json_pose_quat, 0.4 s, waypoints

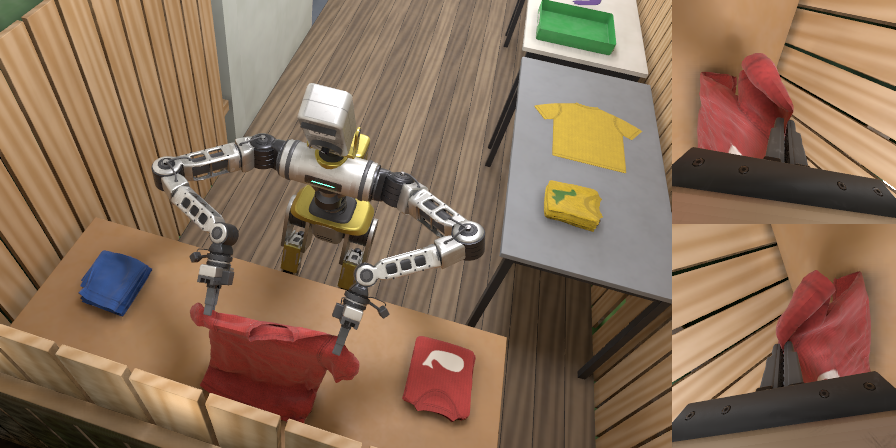R 573 -159 1075, 81 12 -57, -59 13 -80, 3. L 562 200 1074, 81 -7 -58, 58 16 80, 3. Base. Camera 1151 289 2322, -61 -14 -78, -31 95 7
{"right": {"position": [0.573, -0.159, 1.075], "rotation": [0.380, -0.607, 0.647, -0.262], "gripper": 0.003}, "left": {"position": [0.562, 0.200, 1.074], "rotation": [0.368, 0.587, 0.668, 0.272], "gripper": 0.003}, "base": [0.000, 0.000, 0.000]}

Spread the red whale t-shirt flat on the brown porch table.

{"right": {"position": [0.538, -0.160, 1.039], "rotation": [0.362, -0.619, 0.654, -0.242], "gripper": 0.000}, "left": {"position": [0.526, 0.199, 1.037], "rotation": [0.350, 0.597, 0.677, 0.252]}}
